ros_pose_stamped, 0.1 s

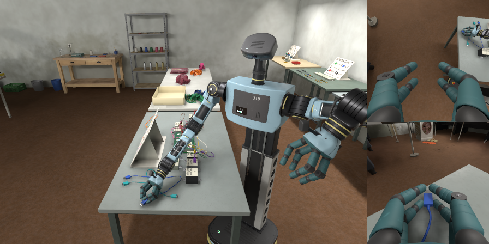R 631 -280 32, 88 10 -46, 11 -99 0, 4, tips 19 -10 131, 19 9 131, -19 17 133, -19 -16 133. L 573 363 503, 39 -40 -83, -71 -71 0, 40, tips 19 28 131, 19 -28 131, -19 -28 131, -19 28 131. Base. Camera 1136 480 888, -66 -62 -43, -67 74 -2
right_pose: {position: {x: 0.6312, y: -0.2803, z: 0.0317}, orientation: {x: -0.852, y: -0.047, z: -0.521, w: 0.029}}
right_gripper: {position: 0.0037}
right_thumb: {thumb_x: 0.0186, thumb_y: -0.0104, thumb_z: 0.1311}
right_index: {index_x: 0.0186, index_y: 0.0095, index_z: 0.1310}
right_middle: {middle_x: -0.0186, middle_y: 0.0167, middle_z: 0.1327}
right_ring: {ring_x: -0.0186, ring_y: -0.0157, ring_z: 0.1329}
left_pose: {position: {x: 0.5731, y: 0.3632, z: 0.5029}, orientation: {x: 0.883, y: -0.367, z: 0.270, w: 0.114}}
left_gripper: {position: 0.0396}
left_thumb: {thumb_x: 0.0186, thumb_y: 0.0278, thumb_z: 0.1311}
left_index: {index_x: 0.0186, index_y: -0.0280, index_z: 0.1311}
left_middle: {middle_x: -0.0186, middle_y: -0.0279, middle_z: 0.1309}
left_ring: {ring_x: -0.0186, ring_y: 0.0282, ring_z: 0.1308}
base: {forward: 0.0000, left: 0.0000, turn_left: 0.000}

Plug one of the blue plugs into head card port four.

right_pose: {position: {x: 0.6309, y: -0.2802, z: 0.0584}, orientation: {x: -0.852, y: -0.047, z: -0.520, w: 0.028}}
right_gripper: {position: 0.0046}
right_thumb: {thumb_x: 0.0186, thumb_y: -0.0101, thumb_z: 0.1311}
right_index: {index_x: 0.0186, index_y: 0.0103, index_z: 0.1310}
right_middle: {middle_x: -0.0186, middle_y: 0.0057, middle_z: 0.1302}
right_ring: {ring_x: -0.0186, ring_y: -0.0076, ring_z: 0.1303}
left_pose: {position: {x: 0.5727, y: 0.3633, z: 0.5031}, orientation: {x: 0.883, y: -0.367, z: 0.270, w: 0.113}}
left_gripper: {position: 0.0393}
left_thumb: {thumb_x: 0.0186, thumb_y: 0.0277, thumb_z: 0.1310}
left_middle: {middle_x: -0.0186, middle_y: -0.0275, middle_z: 0.1307}
left_ring: {ring_x: -0.0186, ring_y: 0.0279, ring_z: 0.1308}
